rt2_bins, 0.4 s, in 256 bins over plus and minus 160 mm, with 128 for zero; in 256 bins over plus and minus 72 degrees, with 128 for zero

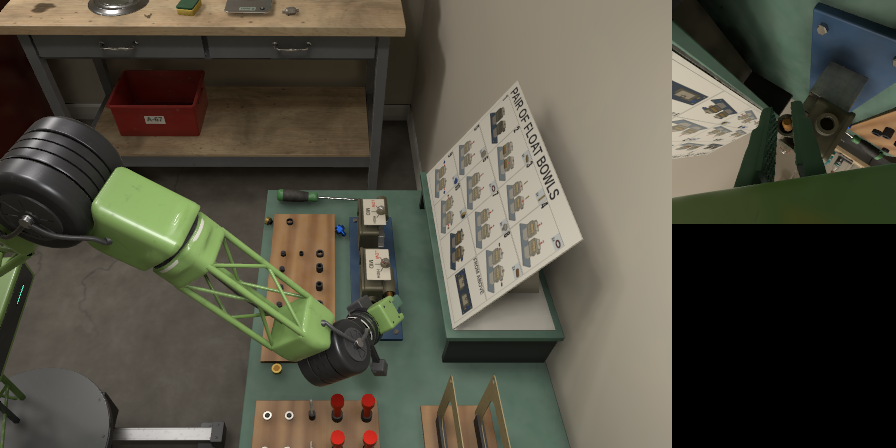R 1022 -91 983, 56 66 -49, -70 7 -71, 17. Base. Camera 840 -658 1866, 8 66 -75, 99 -11 1

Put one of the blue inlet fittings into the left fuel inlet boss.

0 129 128 128 128 128 128 237 128 128 128
